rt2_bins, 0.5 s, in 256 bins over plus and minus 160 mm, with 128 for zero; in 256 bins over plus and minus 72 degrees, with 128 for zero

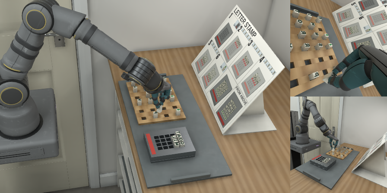R 518 -66 88, -1 0 -100, 84 54 0, 2, tips 12 28 105, 14 47 106, 5 37 53. Base. Camera 231 -1017 913, 19 76 -63, 98 -22 3

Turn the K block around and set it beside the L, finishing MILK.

0 132 104 130 128 128 64 255 128 128 128 128 128 128 128 128 128 128 128 128
